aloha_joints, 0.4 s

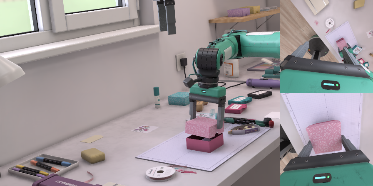R joints 80 72 -81 134 81 -88 18, 431 -308 87, 11 0 -99, 68 -72 8, 90. L joints 131 -3 -104 59 133 -98 60, 569 -103 424, 0 0 -100, 0 -100 0, 110. Torso joints 498. Camera 786 1127 532, -10 -97 -22, -99 12 -10
[2.292, -0.055, -1.822, 1.037, 2.328, -1.715, 1.056, 1.00, 1.397, 1.254, -1.418, 2.339, 1.422, -1.544, 0.320, 0.82, 0.498]

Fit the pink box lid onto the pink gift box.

[2.291, -0.055, -1.822, 1.037, 2.327, -1.715, 1.056, 1.00, 1.383, 1.256, -1.425, 2.340, 1.399, -1.528, 0.321, 0.75, 0.498]
